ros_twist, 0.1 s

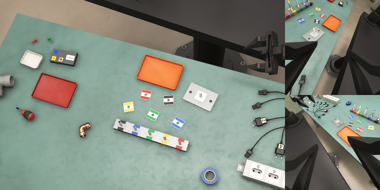R 220 -182 261, 36 72 -59, 90 -44 2, 66. L 290 236 183, 22 -78 -58, -94 -32 8, 66. Camera 955 300 1540, -27 -25 -93, -41 90 -12

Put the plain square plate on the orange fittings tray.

right_twist: {linear: {x: 0.000, y: 0.000, z: 0.000}, angular: {x: 0.00, y: 0.00, z: 0.00}}
right_gripper: {position: 0.066}
left_twist: {linear: {x: 0.032, y: -0.019, z: -0.022}, angular: {x: 0.14, y: 0.01, z: -0.08}}
left_gripper: {position: 0.066}
